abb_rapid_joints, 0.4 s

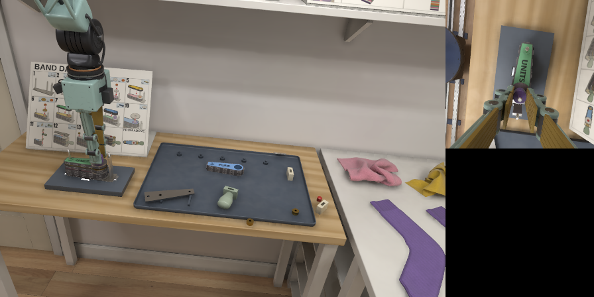R joints 1 29 115 0 36 89, 698 -15 104, 0 0 -100, 100 0 0, 24. Torso joints 23. Base. Camera -104 -395 644, 86 1 -52, 6 -100 8
MoveAbsJ [1.3,29.1,115.1,0.0,35.7,88.8], vmax, fine, tool0;
g_MoveTo 24.2;
Set_torso [22.8];
Set_base [0.0,0.0,0.0];

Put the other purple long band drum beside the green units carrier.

MoveAbsJ [1.3,29.2,115.2,0.0,35.5,88.8], vmax, fine, tool0;
g_MoveTo 55.5;
